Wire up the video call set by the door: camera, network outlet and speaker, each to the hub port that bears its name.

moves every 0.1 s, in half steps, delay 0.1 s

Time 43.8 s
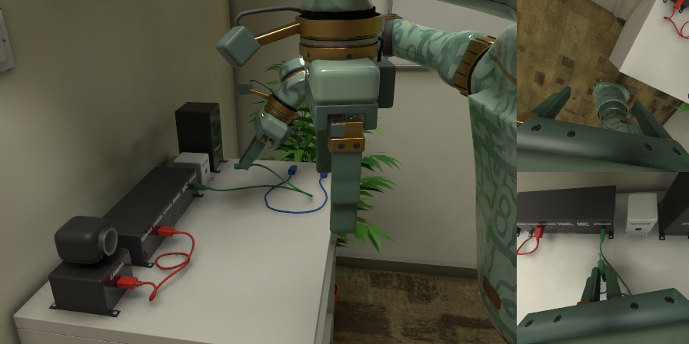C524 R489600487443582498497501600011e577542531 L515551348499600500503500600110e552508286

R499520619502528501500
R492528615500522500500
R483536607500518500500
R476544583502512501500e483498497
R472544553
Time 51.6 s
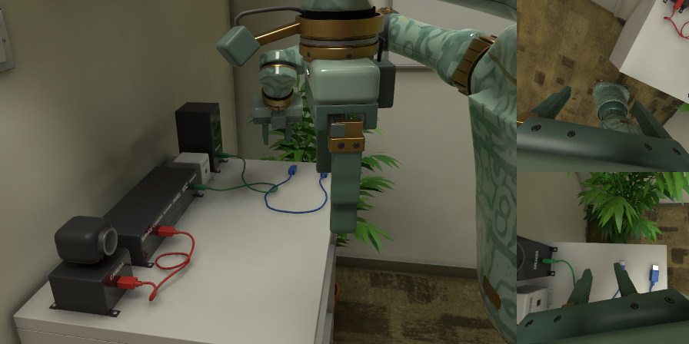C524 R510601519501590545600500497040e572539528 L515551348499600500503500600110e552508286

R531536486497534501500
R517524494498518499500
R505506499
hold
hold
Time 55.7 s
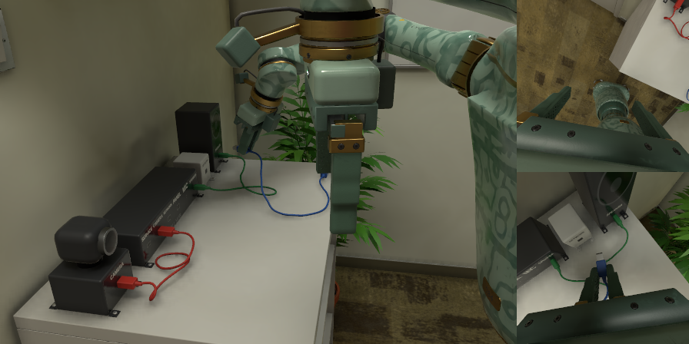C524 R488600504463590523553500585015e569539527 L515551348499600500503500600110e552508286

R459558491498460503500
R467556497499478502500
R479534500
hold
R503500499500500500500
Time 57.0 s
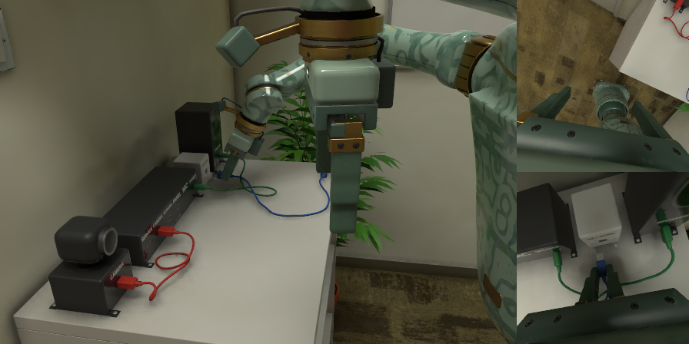C524 R477614502456589510522500597015e564544525 L515551348499600500503500600110e552508286

R499496506
R498496508
R498496508
R498496508
R498496508
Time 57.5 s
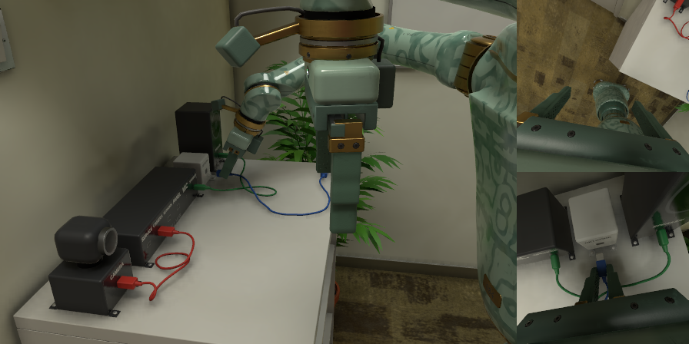C524 R476613503456589510522500597015e564544525 L515551348499600500503500600110e552508286

R496498507
R494498506
R493498505
R492498502
R495500501
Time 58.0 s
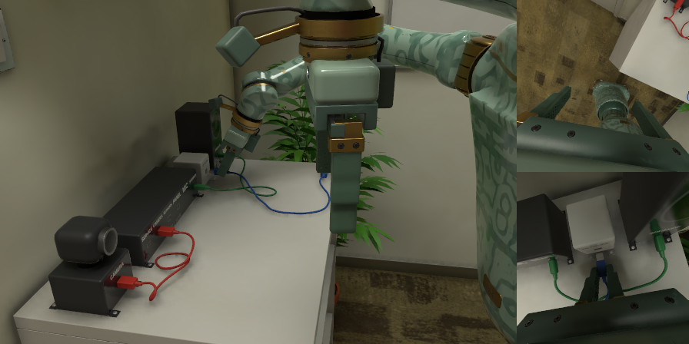C524 R475613505456589510522500597015e564544525 L515551348499600500503500600110e552508286

R495500501
R492498502
R490498501
R490498501
R489498503
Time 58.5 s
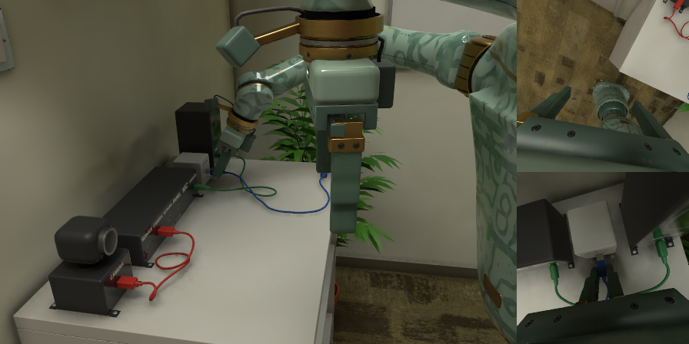C524 R472613506456589510522500597015e562544524 L515551348499600500503500600110e552508286

R489498503
R488498505
R486498504
R484498504
R481498505
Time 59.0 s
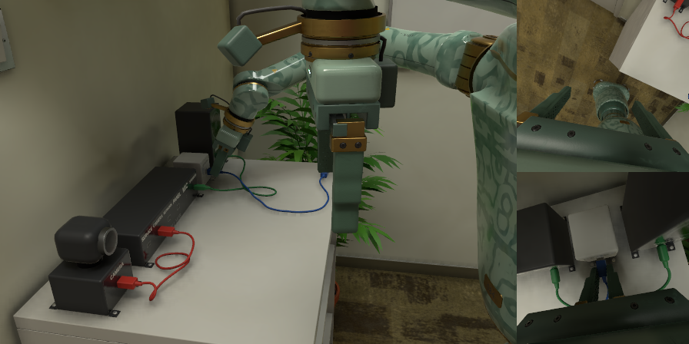C524 R471613506457590509522500597015e560544523 L515551348499600500503500600110e552508286

R478500506
R478500506
R475500507
R472500509
R497502501501500503500
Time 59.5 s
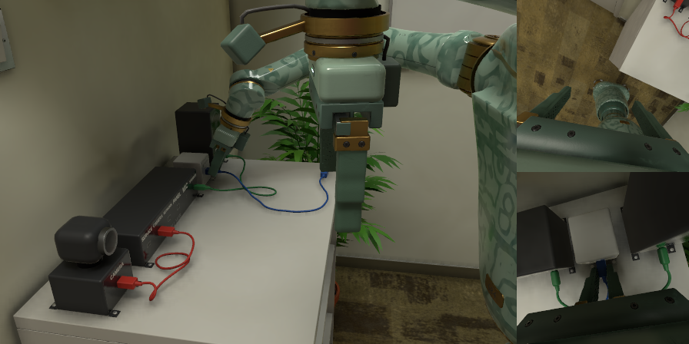C524 R470613506459591509522500597015e558544521 L516551348499600500503500600110e552508286

hold
R496502500
hold
hold
hold
R498500499501500505500
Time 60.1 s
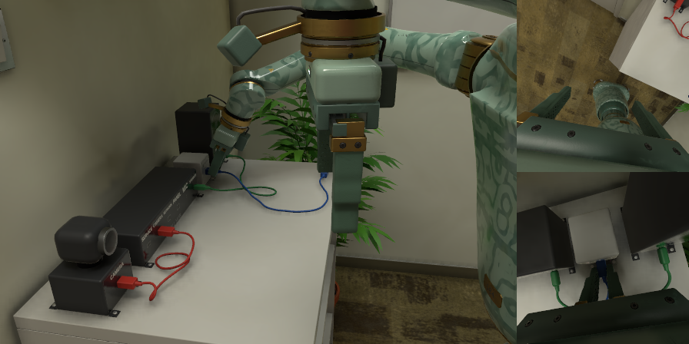C524 R470613506458591509522500597015e559544522 L515551348499600500503500600110e552508286

R501500498
R504498498
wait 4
R503498499
hold
hold
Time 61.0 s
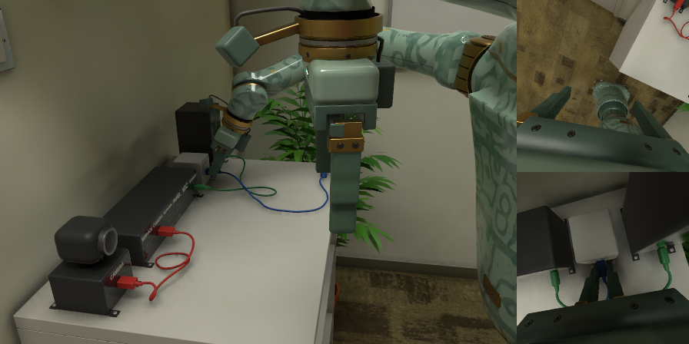C524 R470613506456589510522500597015e560544522 L515551348499600500503500600110e552508286

hold
R502498501
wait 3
R502498501500500500515
hold
hold
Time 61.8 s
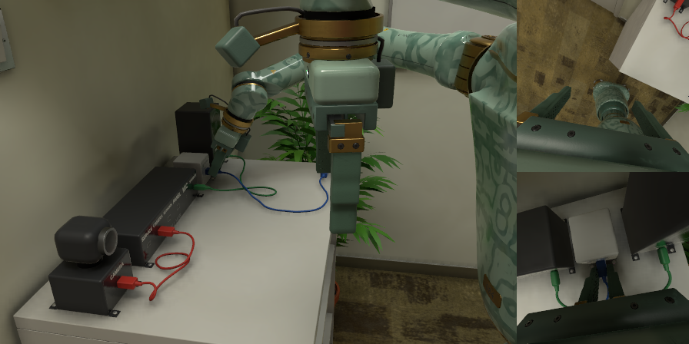C524 R470613506457590510522500598029e560544522 L515551348499600500503500600110e552508286

hold
R504492498
R517466498500502500500
R537444500500508500500
R564444502500530500500
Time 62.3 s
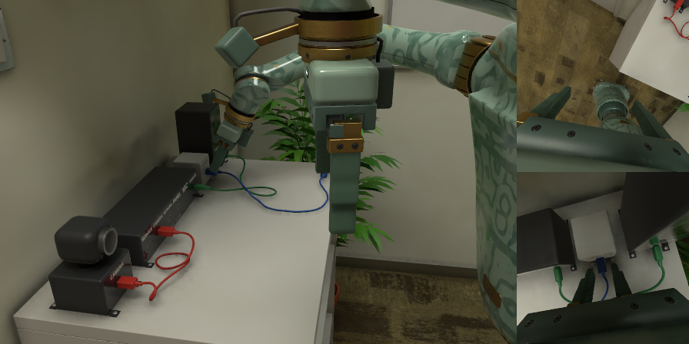C524 R472608506457589510524500597030e562543523 L515551348499600500503500600110e552508286

R584458506498552499503
R587472508499562497500
R585484509499568497500
R582492510499570497500
R582496510499570497503
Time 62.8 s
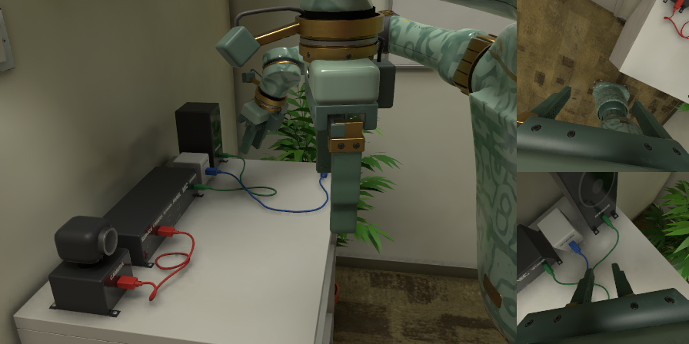C524 R494600508468590529569501573033e573540529 L515551348499600500503500600110e552508286

R581496507501570498500
R581500507501572498500
R582504505499572497500
R585508505499570497504
R589514505499568497500
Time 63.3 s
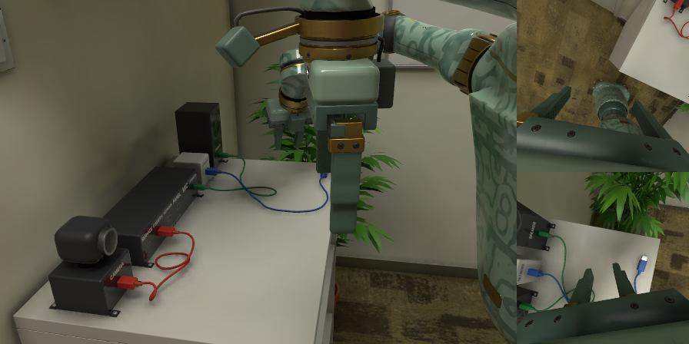C524 R516600509493591542599501515040e576540530 L515551348499600500503500600110e552508286

R589522505499564497500
R577532502499550497500
R559536501500532500500
R531524502500516500500
hold
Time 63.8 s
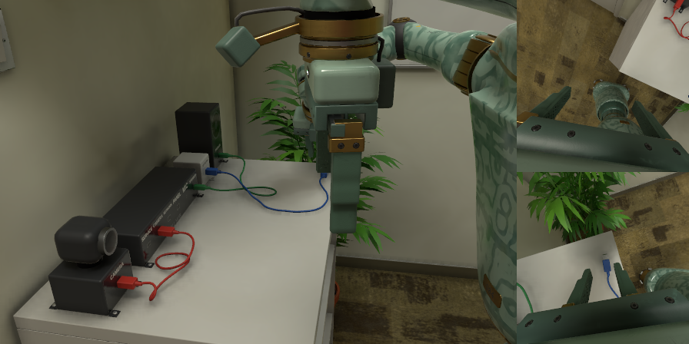C524 R536607510512591540595501470040e584544532 L515551348499600500503500600110e552508286

hold
hold
hold
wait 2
R503520499500500500491
R504540500500502500500
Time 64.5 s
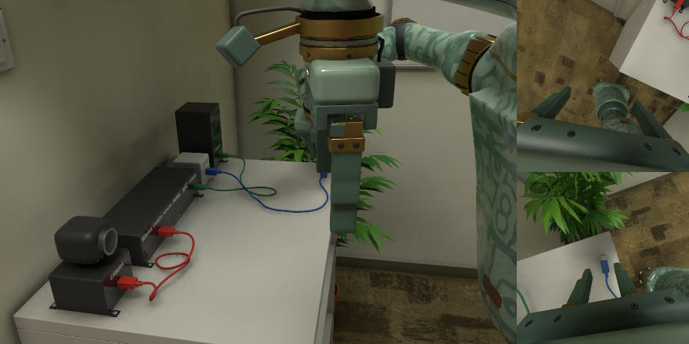C524 R536608510513591540595500469040e585545533 L515551348499600500503500600110e552508286

R504546500
R504542500
R503530499500500500500e489502496
R500518500e490498497
R500508500e497496501
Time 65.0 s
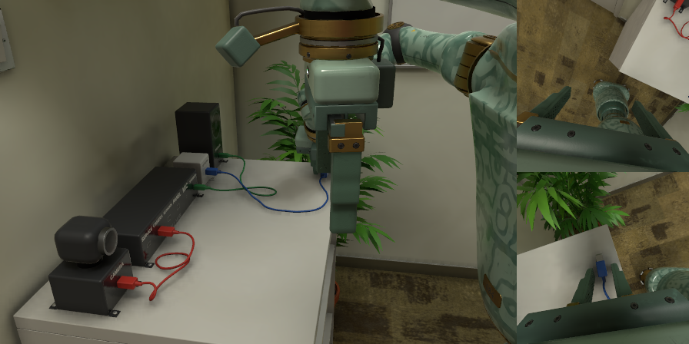C524 R537619510514591540595500468031e582547532 L515551348499600500503500600110e552508286

hold
hold
hold
hold
hold
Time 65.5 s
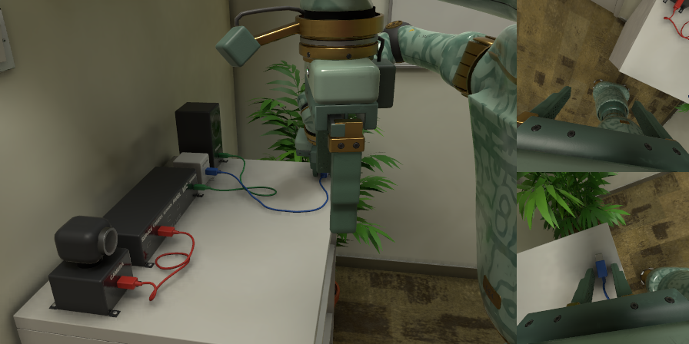C524 R537620510513591540595500468031e582546532 L515551348499600500503500600110e552508286

R501500498500500500469
R500498496
hold
hold
hold
R500494500
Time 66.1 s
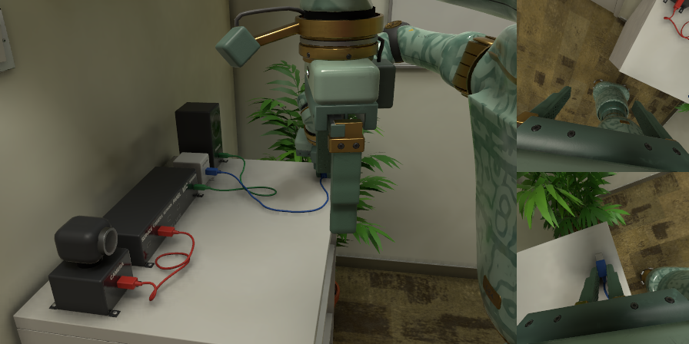C524 R537620510513591540595500468015e581546532 L515551348499600500503500600110e552508286

R496468495500496500500
R489442487500490500500
R469432466500478500500
R449438444501464498500
R436454431503454499500
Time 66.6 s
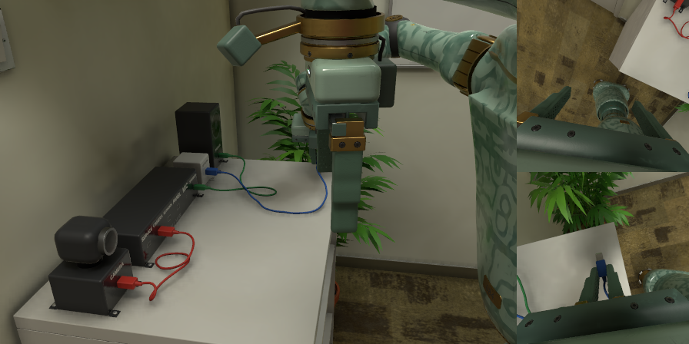C524 R531607504508591541598500481015e580543531 L515551348499600500503500600110e552508286

R431470426502448501500
R430482428500444500500
R432488429500444500500
R432494429499442502500
R430498428499440502500
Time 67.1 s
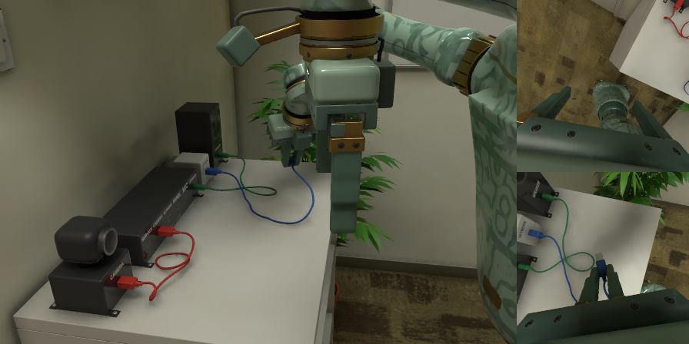C524 R512601485487590542595499531015e560535521 L515551348499600500503500600110e552508286

R429502430499440502500
R429504430499440502500
R429508430499442502500
R428512429499442502500
R423516429498444503500
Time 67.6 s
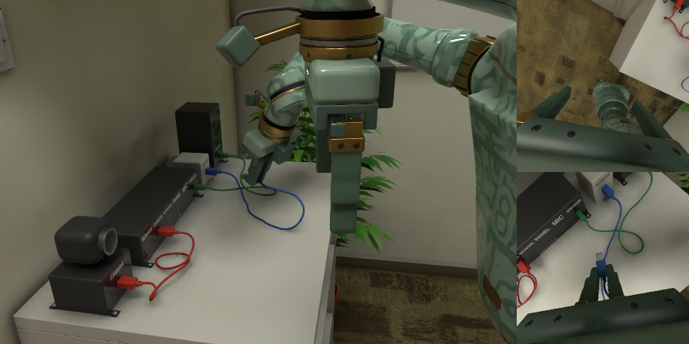C524 R493602465466590529563499577015e547534511 L515551348499600500503500600110e552508286

R421520429498448503500
R418530435498452503500
R418538442498458503500
R428542461499474502500
R443542479
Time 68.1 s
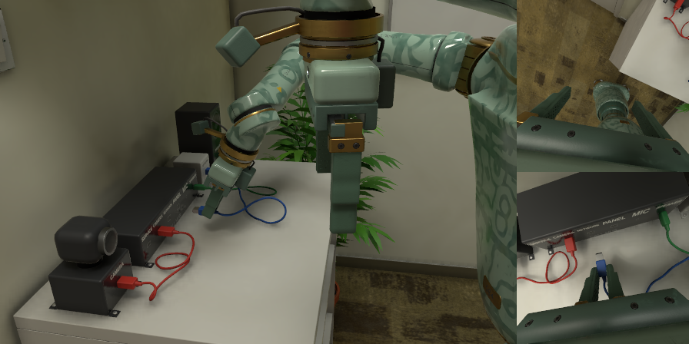C524 R470610447456589511524500597015e536540499 L515551348499600500503500600110e552508286

R467526493
hold
R500500504
hold
hold
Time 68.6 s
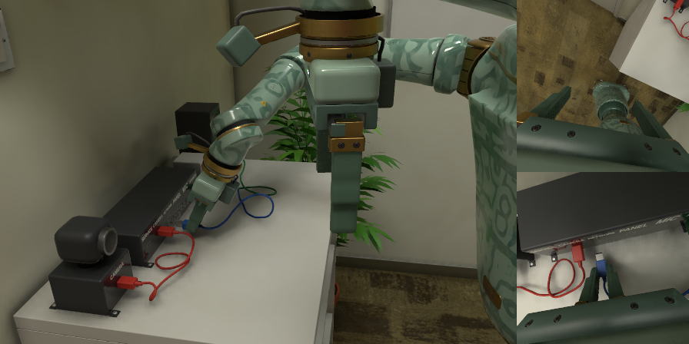C524 R464614446456589510522500597015e533544494 L515551348499600500503500600110e552508286

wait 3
R501498503
R500498504
R499496506
R498496508
R498496508
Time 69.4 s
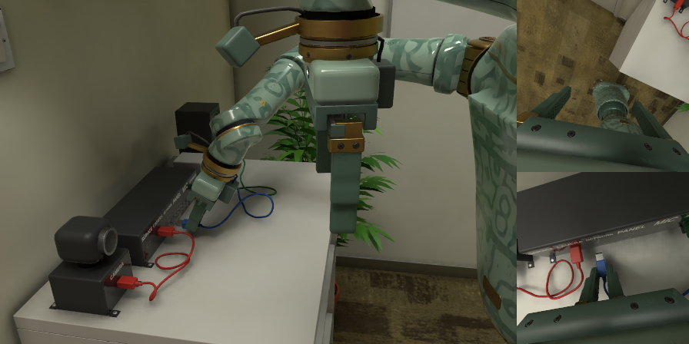C524 R464614447456589510523500597015e533544494 L515551348499600500503500600110e552508286

R497496510
R495496509
R494496506
R493498505
R492498502
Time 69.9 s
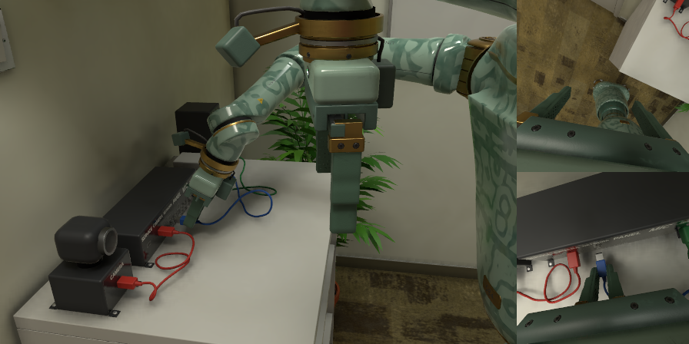C524 R463613449456589510522500597015e533544495 L515551348499600500503500600110e552508286

R495498501
R495498501
R492500502499500502500
R492500502
R492498502
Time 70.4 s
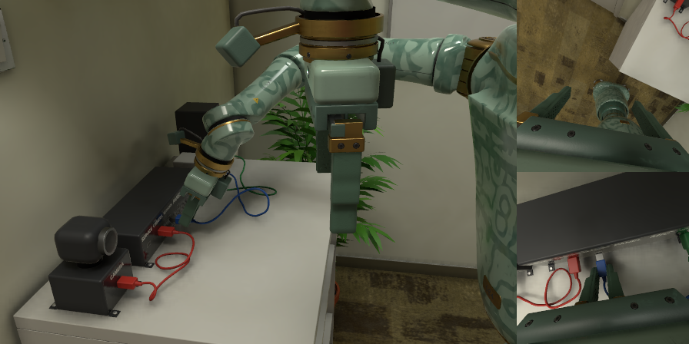C524 R460613450455589510522500597015e533544494 L515551348499600500503500600110e552508286

R490498501
R489500503
R487500502
R486500504
R484500504
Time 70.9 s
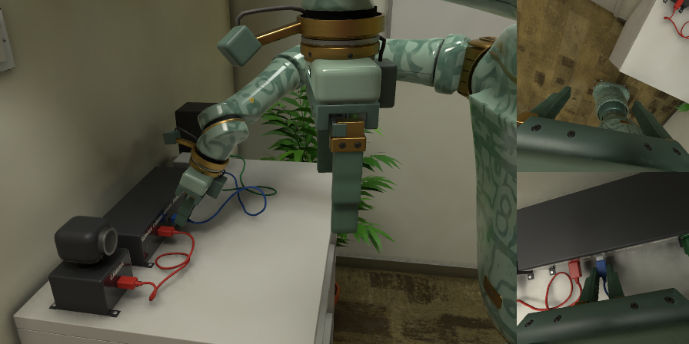C524 R458613450456589510523500597015e532545493 L515551348499600500503500600110e552508286

R481500505
R478500506
R475500507
R475500507
R470500508
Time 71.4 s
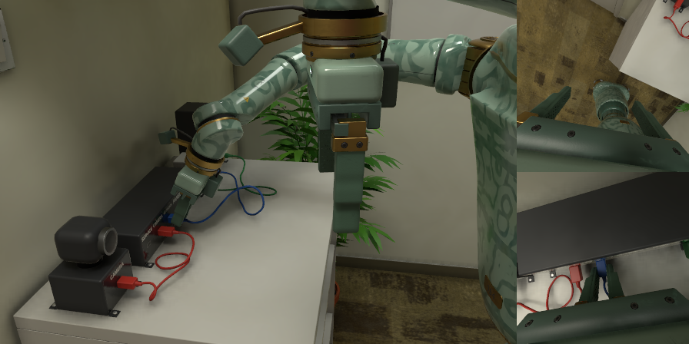C524 R457613450457590510522500597015e532545492 L516551348499600500503500600110e552508286

R497502501500500500500
R497502501501500505500
hold
hold
hold
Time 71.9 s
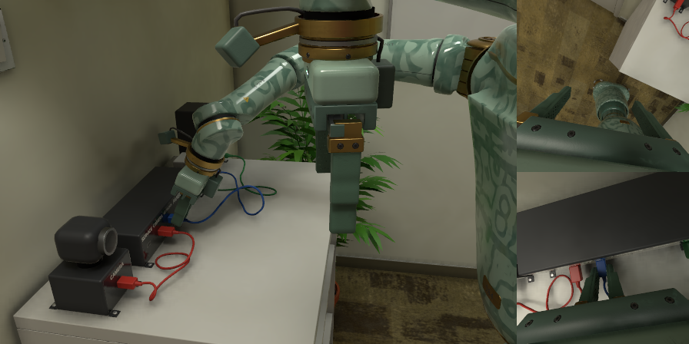C524 R457613450457590510522500597015e532545492 L515551348499600500503500600110e552508286

hold
R497500501500500504500
R500500500
hold
hold
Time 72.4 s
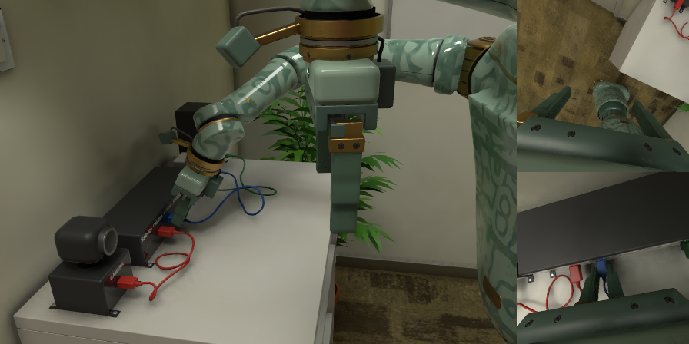C524 R457613450456589510522500597015e532545492 L515551348499600500503500600110e552508286

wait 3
R503500499501500503515
hold
R500498500
hold
R504482500
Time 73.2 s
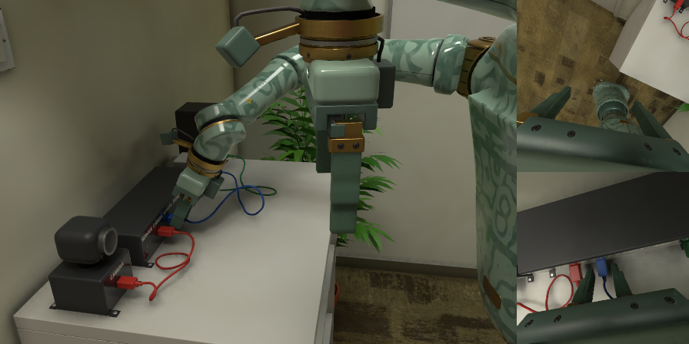C524 R457613450455589510522500597030e532545493 L515551348499600500503500600110e552508286

R510450499499500497500
R524424495499500495500
R547410490499500495500
R569412484499500493513
R586424482498500492500
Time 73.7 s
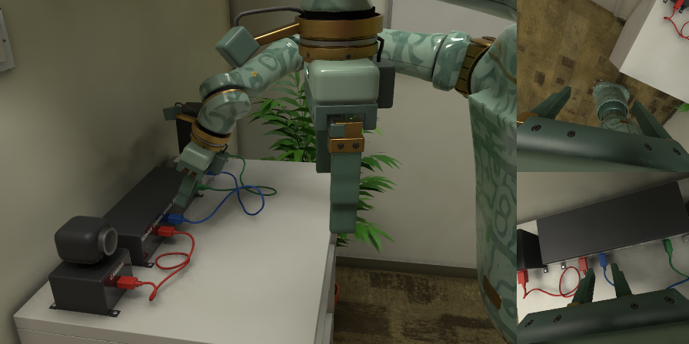C524 R463599449458590509522500597030e535536496 L515551348499600500503500600110e552508286

R591442483498500492517
R585462484499500493500
R560480488
R526492494
hold
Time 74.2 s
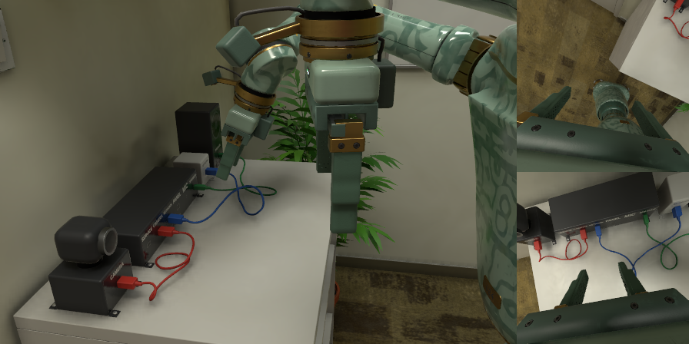C524 R484585444462592508522500598055e541526502 L515551348499600500503500600110e552508286

R503500499
hold
hold
hold
hold
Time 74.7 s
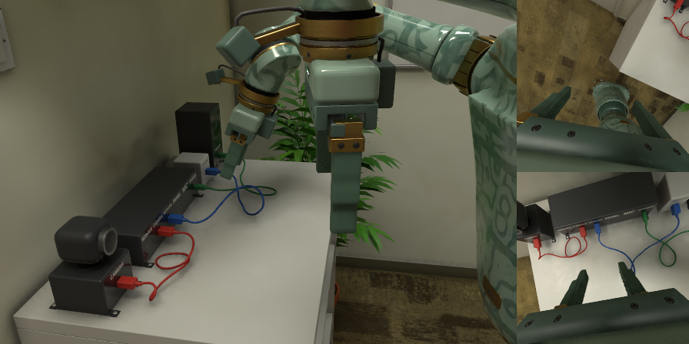C524 R485585444463592508522500598055e541525502 L515551348499600500503500600110e552508286

hold
hold
hold
hold
hold
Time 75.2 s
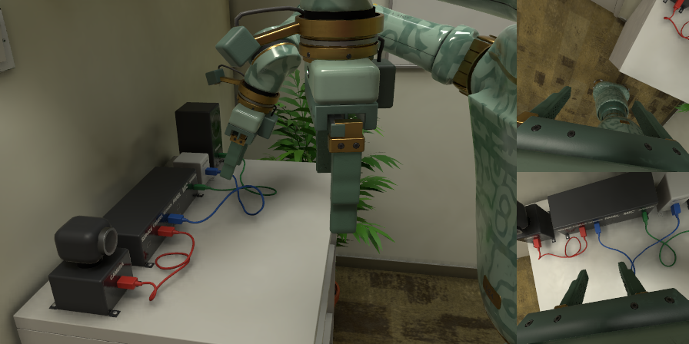C524 R485585444463592508522500598055e541525502 L515551348499600500503500600110e552508286

done
